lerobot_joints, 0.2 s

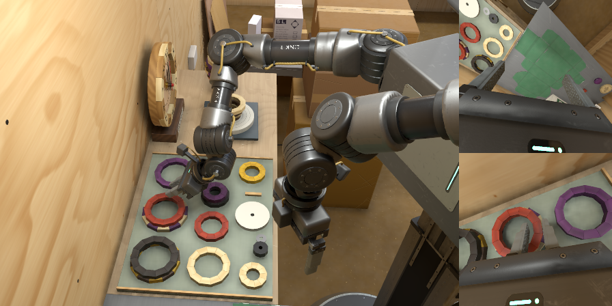R joints 79 44 -119 101 -53 -59 -2, 569 -419 71, 58 -40 -71, -57 -82 0, 25. L joints 145 0 -135 110 -31 39 -161, 454 60 396, 0 0 -100, 0 100 0, 110. Torso joints 914. Base. Camera 741 461 1091, -26 -66 -70, -93 37 0
{"right_j1.pos": 79.2, "right_j2.pos": 44.3, "right_j3.pos": -119.2, "right_j4.pos": 100.9, "right_j5.pos": -52.9, "right_j6.pos": -59.2, "right_j7.pos": -2.5, "right_grip.pos": 23, "left_j1.pos": 145.5, "left_j2.pos": -0.3, "left_j3.pos": -135.2, "left_j4.pos": 110.1, "left_j5.pos": -30.8, "left_j6.pos": 39.4, "left_j7.pos": -161.3, "left_grip.pos": 100, "t1.pos": 913.9, "forward.pos": 0.0, "left.pos": 0.0, "turn_left.pos": 0.0}

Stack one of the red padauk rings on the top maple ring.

{"right_j1.pos": 78.1, "right_j2.pos": 43.8, "right_j3.pos": -120.7, "right_j4.pos": 98.1, "right_j5.pos": -47.2, "right_j6.pos": -58.5, "right_j7.pos": -6.6, "right_grip.pos": 23, "left_j1.pos": 145.5, "left_j2.pos": -0.3, "left_j3.pos": -135.3, "left_j4.pos": 110.1, "left_j5.pos": -30.8, "left_j6.pos": 39.3, "left_j7.pos": -161.3, "left_grip.pos": 100, "t1.pos": 913.9, "forward.pos": -0.1, "left.pos": 0.0, "turn_left.pos": 0.0}
